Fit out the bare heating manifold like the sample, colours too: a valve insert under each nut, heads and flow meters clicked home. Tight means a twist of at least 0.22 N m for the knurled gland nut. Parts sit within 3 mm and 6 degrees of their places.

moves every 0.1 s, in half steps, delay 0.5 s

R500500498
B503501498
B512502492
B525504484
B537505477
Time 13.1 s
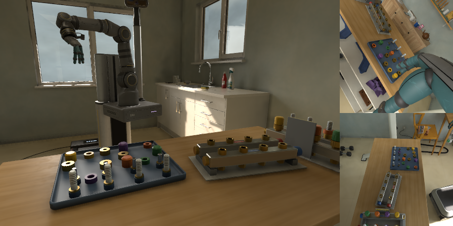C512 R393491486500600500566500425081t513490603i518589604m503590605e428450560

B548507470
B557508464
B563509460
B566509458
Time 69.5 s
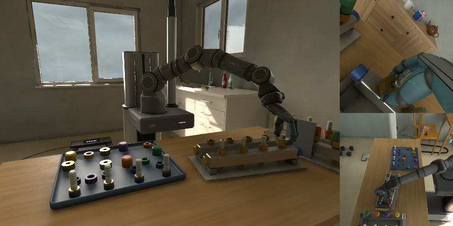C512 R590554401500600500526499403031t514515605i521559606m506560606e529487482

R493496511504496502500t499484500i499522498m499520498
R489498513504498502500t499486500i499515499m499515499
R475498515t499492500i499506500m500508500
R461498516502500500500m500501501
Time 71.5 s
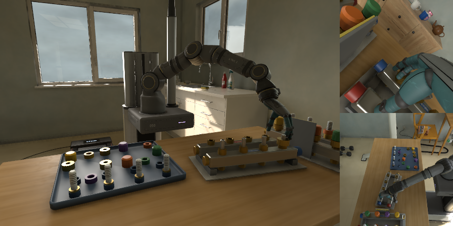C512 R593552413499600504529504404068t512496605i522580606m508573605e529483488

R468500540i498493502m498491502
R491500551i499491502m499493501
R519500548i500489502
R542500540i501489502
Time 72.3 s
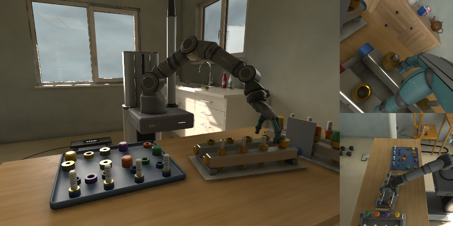C512 R580554413498600505527505404074t512496605i515584605m505583605e525476491

R515508448i500505499m503516500
R484510443m503521500
R457510450m501523499
R442506464m499515499
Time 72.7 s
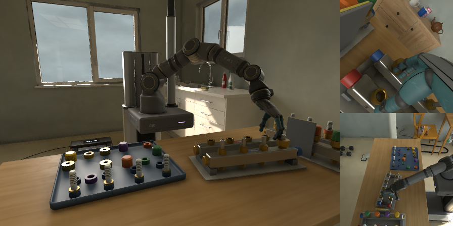C512 R589553417499600504527504404065t513496605i520577606m502570605e528480492

R443500490m498504499
R445500508m497495501
R447500512i497495501m497491501
R457498509i498492502
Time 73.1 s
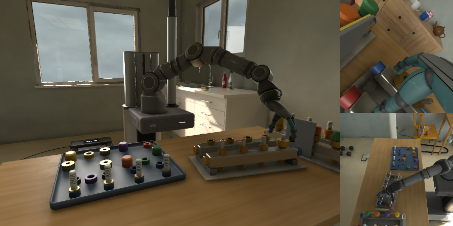C512 R590554409498600504529505404077t513496605i520582606m510589605e529483486

R477498492i499492502m499495501
R499498476i500497501
R519500470i500501500m500499500
R533500474
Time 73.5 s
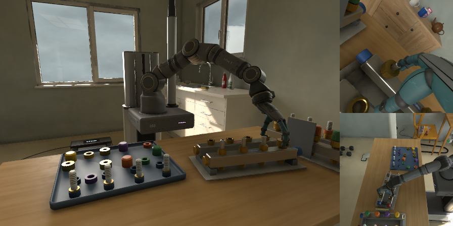C512 R581554408499600505529505404079t512496605i520588604m506588605e525478487

R546504483496500498500
R555506488490500497500i501501500
R544506495
hold
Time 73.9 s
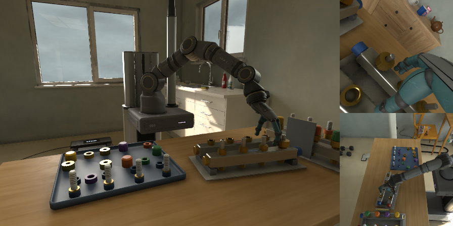C512 R579554407498600505528505404073t512496605i519581606m505583606e524477487

R508500499
hold
hold
hold
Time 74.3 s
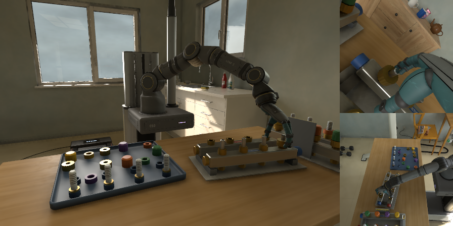C512 R587555404499600502528502404074t513496605i520583606m506583605e527483484

R500500496500456500500t500504500i500496500m500495500
R499502494502414500500
R501500492502378498500m500495500
R503494492500366498500t500503499i500497499m500495500
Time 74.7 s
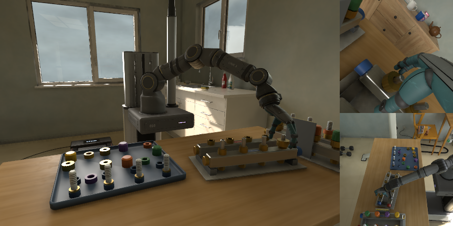C512 R589555404499600500529501404074t513496605i520583606m506583605e529486484

R507488491498362496500t500503500i500497500m500495500
R505486489499368494500t500503500i500496500m500495500
R501488488499404494500t500505500i500495500m500495500
R495492490501446494500t500504500m500495500
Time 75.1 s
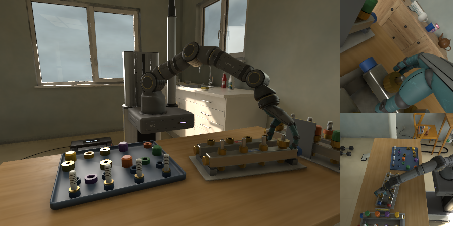C512 R589556403498600502552502415067t513500605i520579606m506579605e526483480

Ri500496500m500495500
Rt500504500i500495500m500495500
Rt500504500i500495500m500495500
Rt500504500i500495500m500495500
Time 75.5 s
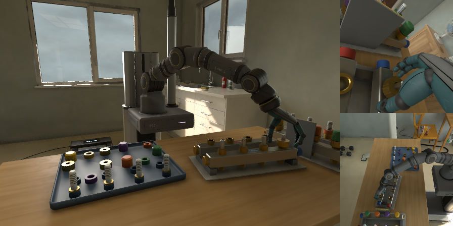C512 R590556403498600500596502472059t513503605i520576606m505573605e512487462

Rt500504500i500495500m500495500
Rt500504500i500495500m500495500
Rt500504500i500495500m500495500
Rt500504500i500495500m500495500
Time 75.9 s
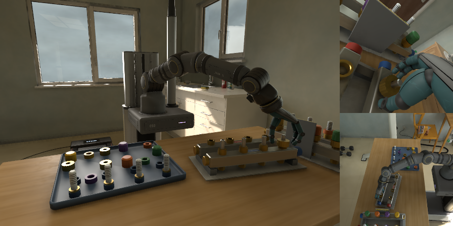C512 R590555402500600500599500487049t513507605i520570605m505568605e510494458

Rt500505500i500495500m500495500
R498498500500502500500t500505500i500495500m500500499
R498498500500522500500t500501500i500495500m500501500
R500500500500548500500t501506499i499497499m500496499
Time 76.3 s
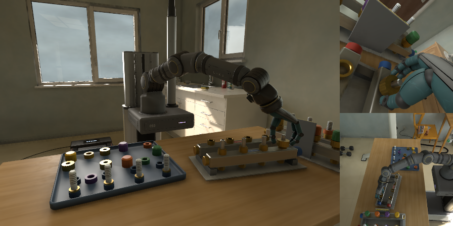C512 R590555402500600500599500487037t513512605i520563605m505561605e510494458

R500502500500582502500t501515496i499493498m500490497
R498502500500610502500t502520496i499492498m500489497
R496500498500626500500t503520495i499492498
R496500498498634500500t504522494i498491497m499489496
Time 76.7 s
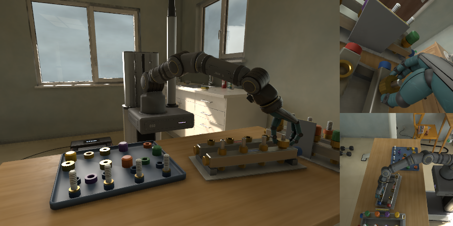C512 R590555402500600500599500485032t512515605i520559606m505560605e510493458

R496498496498636498500t504524493i498489497m499487495
R498496498496636500500i498488497m499486495
R500496498496624500500
R500496498496604500500
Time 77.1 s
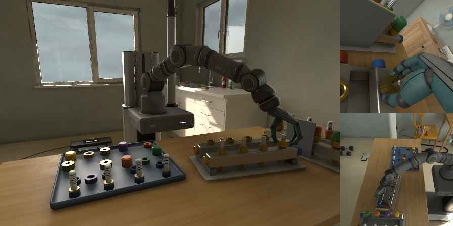C512 R590556402499600501583502445029t511516604i520558605m506559605e513486464

R500496500496570500500t501522494i499490497m499489496
Rt502524493
Rt503526492i498490497m500488495
Rt503522494i498491498m500489496
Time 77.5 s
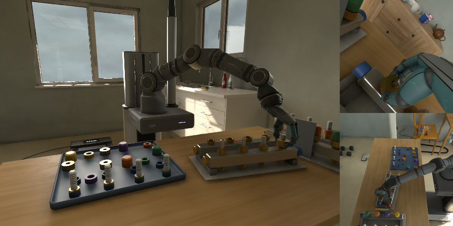C512 R590556401500600502524502403029t514517604i520558605m505558605e527487480

Rt502518496i499493498m500491497
hold
hold
hold
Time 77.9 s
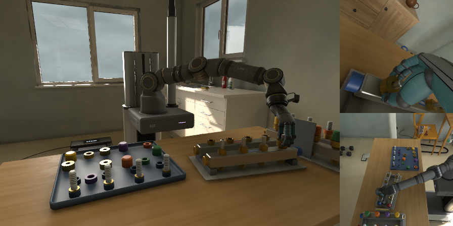C512 R590555401500600500486500401029t512516604i520557605m505558605e533499480

hold
R500496502
hold
hold
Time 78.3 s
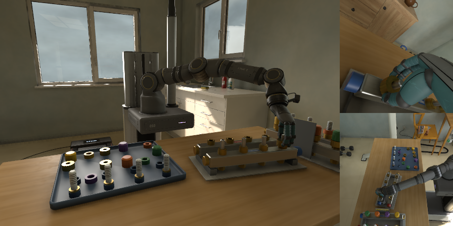C512 R590555401500600500485500401029t512516604i520558605m505559605e533500480

R500496500500498500500t501509498i499496499m500495498
R500496500500494500500t500499500i500499500m500499500
R500496500500482500500i500501500m500501500
R498496500500466500500t500498500i500501500m500501500
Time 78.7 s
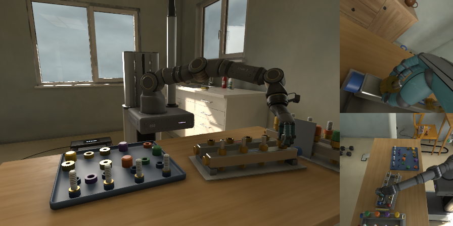C512 R590555401500600500485500401029t512517604i520558605m505559605e533500480

R498498500500432500500t500498500i500502500m500502500
R496500500502398500500t500497500i500503500m500502500
R494502503502372500500t500497500i500505500m500506500
R496502502500362500500t501499500m500504499
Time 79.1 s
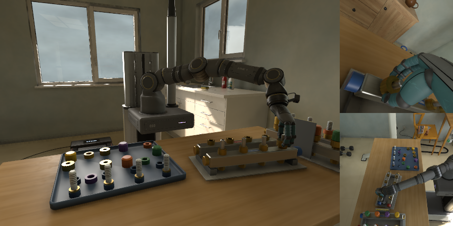C512 R590555401500600500487500401032t512515604i520559605m505560606e533500480

R498498504498358498500
R502492500498358496500t501501500
R500488498500366496500i500501500
R499486494501376494500
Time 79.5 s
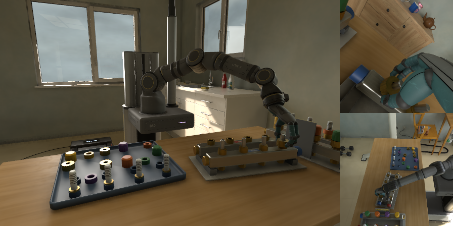C512 R590555401499600501525501403036t512513604i520561605m505562606e530490482

R495490494501400494500
R491496495502436496500
hold
hold
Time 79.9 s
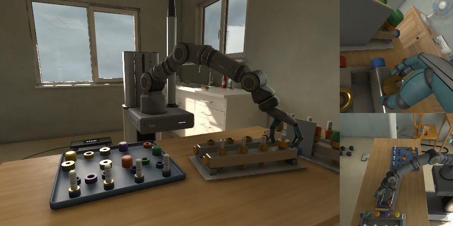C512 R590556403498600500590502457040t513512604i520565605m505566605e512486463

hold
hold
hold
hold
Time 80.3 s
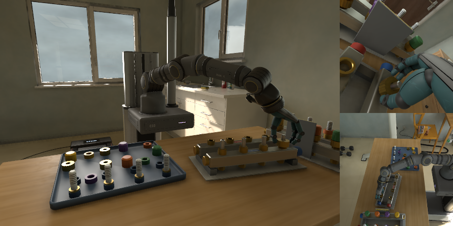C512 R590555402500600499600500499041t513512604i520565605m505566605e511498457

hold
R498500500
hold
hold
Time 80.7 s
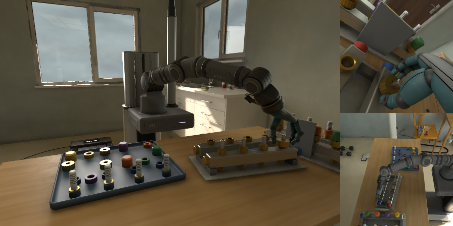C512 R590555402500600500600500501041t513512604i520565605m505566605e511500456

hold
Rt500505500i500495500m500496500
R500500500
Rt500505500m500496500
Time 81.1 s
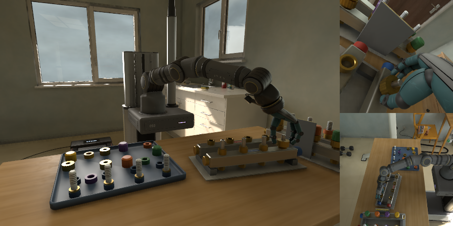C512 R590555402500600500600500501041t513512604i520565605m505566605e511500456

Rt500501500i500495500m500496500
Rt500499500m500496500
Ri499500500m500496500
Rt500506499i499499500m500499500
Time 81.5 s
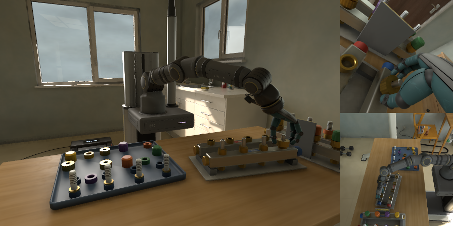C512 R590555402500600500600500501037t513514604i520563605m505564605e511500456

Rt501517497i499494499m500496499
Rt502525494i499489497m500492497
Rt502519496i499491498m500493498
Rt502519495i499490497m500491497
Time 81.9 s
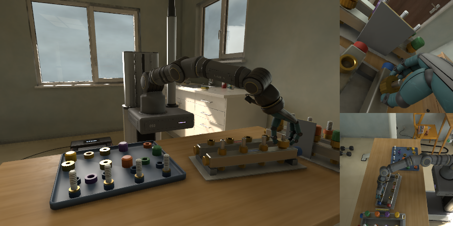C512 R590555402500600500600500501033t513514605i520560605m505560605e511500456

Ri499490498
hold
hold
R500498500500510500500
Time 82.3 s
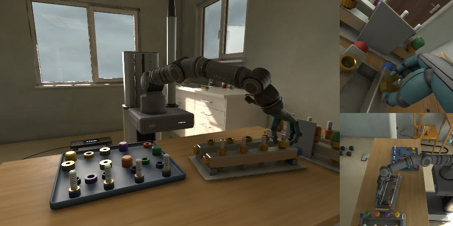C512 R590555402500600500600500501029t513517604i520559605m505560605e511500456

R500498500500532500500
R500500500500564500500t502521494i498490497e495418529
R500502502500598500500t503524494i498489497m500491497
R498502500500616500500t503526492i498488496m500490496
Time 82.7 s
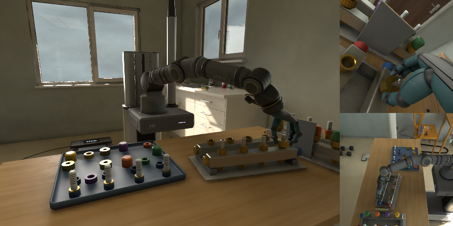C512 R590555402500600500600500501029t513517604i521559605m505559605e511500456

R498500498500614500500t504527492i498488497m500489496
R498498498500592498500t506527492
R498496498498556498500t506526492
R498498498498528498500
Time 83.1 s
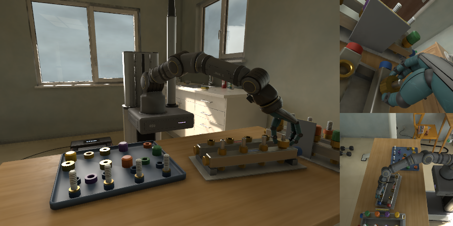C512 R590556402499600500598501481029t512517604i521558605m505559605e510494458

hold
hold
hold
R498500500500522502500
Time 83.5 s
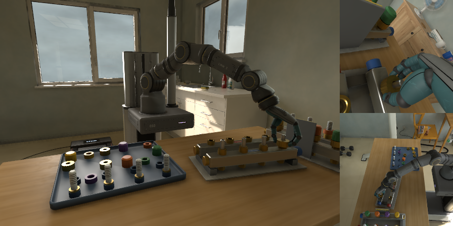C512 R590556402500600501569500428029t512518604i521559605m505560605e519482472

R498500500502548502500
R498500500500576500500
R500498500500588500500
R500498500498572500500
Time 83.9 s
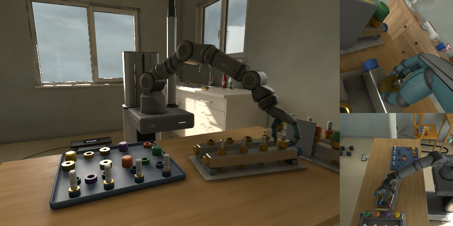C512 R590556402500600500566500425029t513518604i521559605m505559605e519482473

hold
hold
hold
hold
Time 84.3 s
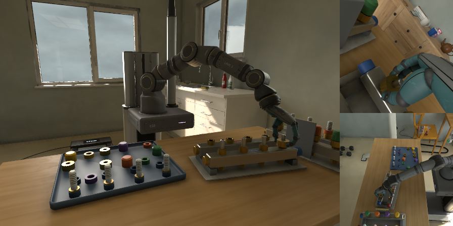C512 R590556402500600501544501410029t514518604i521559606m505560605e524484478

hold
R498498500500530500500
R498498498500554500500
R498498500500554500500i498486496
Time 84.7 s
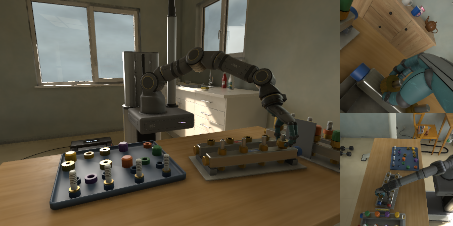C512 R590556402500600500521500402029t512518604i521559606m505560605e530489483

hold
R498498500500516500500
R496498500
Rt506525492i497487496m499486495
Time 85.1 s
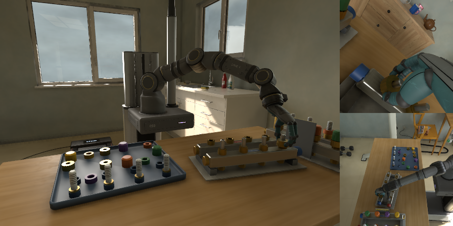C512 R590556402500600500514500401029t512518604i521559606m505560605e531490483

R496498500500500500500
Rt503513497i498493498m499493498
R496498500500496500500t499500500i501500500m500500501
R496498500500490500500t499499500i501501500m500501500
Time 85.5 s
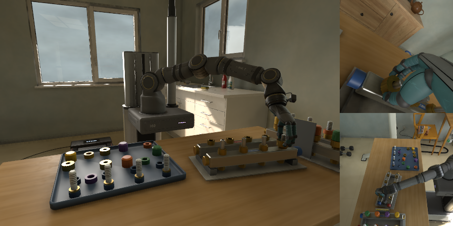C512 R590555402500600500494500400028t512519604i521558605m506561605e533497482

R496500500500476500500t500499500i500502500m500501500
R496500500500454500500t500499500i500502500m500502499
R496500498500424500500t500498500i500502500m500503500
R496500498502400500500t500495500i499506500m500506500
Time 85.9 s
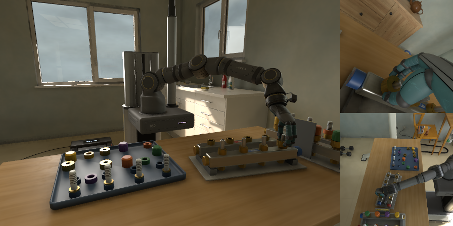C512 R590555402500600500495500400030t512518604i521559605m506561605e533497482

R498500500502384500500i499505500m500503500
R500498502500380498500t501498500i499503500m500501500
R502494502500378498500
R502490498498398496500i499500500
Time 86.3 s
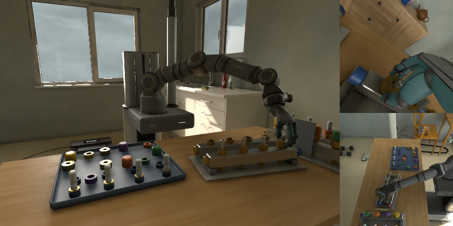C512 R590556402500600500510500400034t512516604i522561605m506563605e532493483

R500488496500434496500
R500490496500468496500
hold
hold
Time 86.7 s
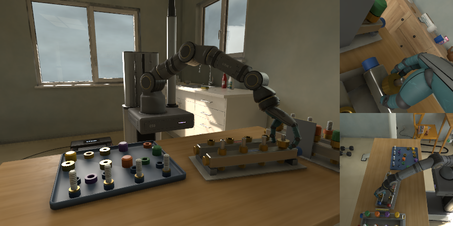C512 R590557402498600501566502425042t512512604i521566605m506567605e522483475

hold
R496500498t500503500i500497500m500497500
Rt500505500i500495500m500495500
Rt500505500i500495500m500495500
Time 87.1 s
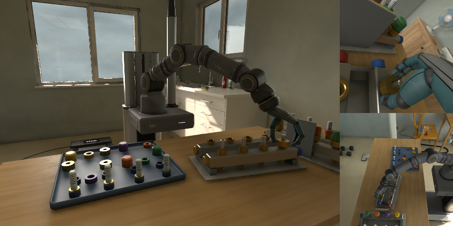C512 R590555402499600500589500454041t513512604i520566605m506566605e513485464

Rt500505500i500495500m500495500
Rt500499500i500495500m500495500
R498500500500504500500t500501500i500499500m500499500
R498500500500524500500t500510498i500496499m499496498
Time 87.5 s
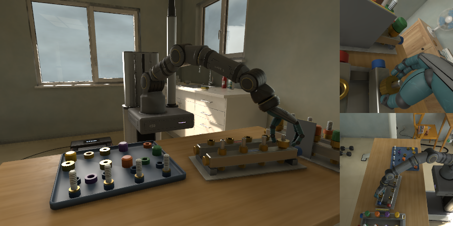C512 R590555402500600500589500454037t513514604i520564605m506564605e512485464

R498500500500546500500t501521495i499492498m499492497
R498500500500564500500t502527492i499488497m499488496
R498498498500574500500i498488497m500488496
R498498498500578500500t505525492i498487496m500486495
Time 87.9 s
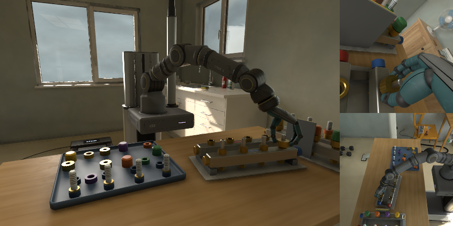C512 R590555402500600500589500454033t513515605i520560606m506560606e512485464

R498498496498576500500t507525493i498488497m499485495
R496496496498556500500t509525493
Rt511525492
hold
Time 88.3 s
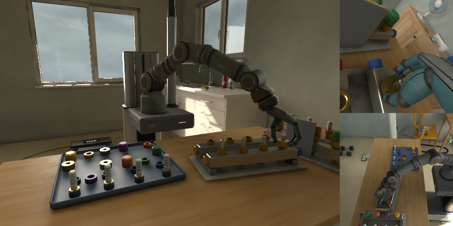C512 R590556402500600501575501434029t510518604i521558605m505561605e516483468

hold
Rt512525492
R496498496500502500500
Rt507513498i498494499m500492498
